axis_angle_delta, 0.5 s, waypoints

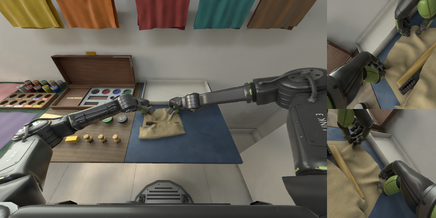R 527 -62 813, 7 0 -100, 88 47 6, 18, tips 16 34 122, 21 65 124, 4 69 124, -13 67 122, -28 69 109. L 515 108 814, 3 0 -100, -96 29 -3, 0, tips 16 -44 122, 21 -57 125, 4 -54 123, -12 -53 122, -27 -55 109. Base. Head 0 49. Camera 99 0 1330, 66 0 -75, 0 -100 0

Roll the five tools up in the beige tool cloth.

right position: 0.1 0.0 -0.2; rotation: 0.37 -0.93 0.04 0.2; gripper: 0.8; thumb: 0.0 0.4 0.1; index: 0.0 -0.4 0.1; middle: 0.0 -0.6 0.0; ring: 0.0 -0.7 0.0; little: 0.1 -0.7 0.0
left position: -0.1 0.0 -0.4; rotation: 0.41 0.90 -0.10 0.5; thumb: 0.1 -0.9 -0.3; index: -0.1 0.8 -0.2; middle: 0.0 0.1 0.0; ring: 0.0 0.0 0.0; little: 0.0 0.0 0.0
base: 0.0 0.0 0.0
